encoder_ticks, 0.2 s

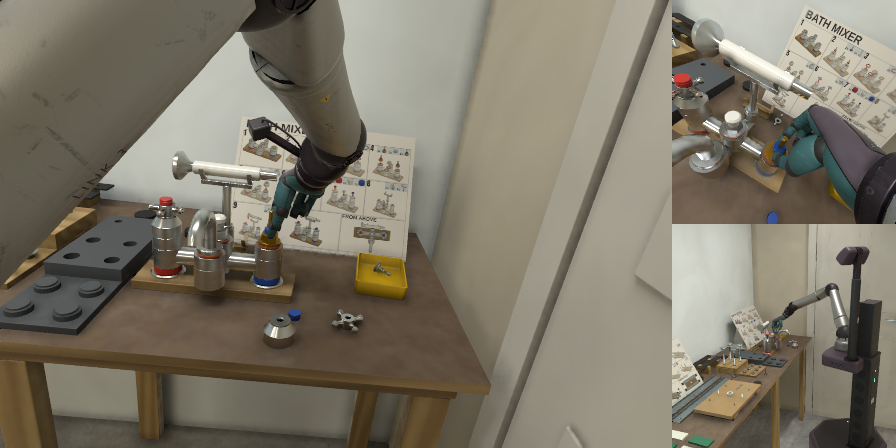R joints 39 45 38 81 17 40 -45, 646 -12 129, -10 29 -95, 91 42 4, 7, tips 15 30 124, 16 60 125, 6 43 72, -10 40 64, -21 39 58. Torso joints 604. Base. Camera 35 -284 407, 90 23 -36, 29 -95 12
2487,2557,2482,2964,2236,2503,1541,7,15,30,124,16,60,125,6,43,72,-10,40,64,-21,39,58,604,0,0,2048

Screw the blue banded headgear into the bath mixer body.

2482,2533,2468,2996,2248,2454,1581,0,16,39,122,17,50,122,6,43,69,-10,40,61,-21,39,56,604,0,0,2048
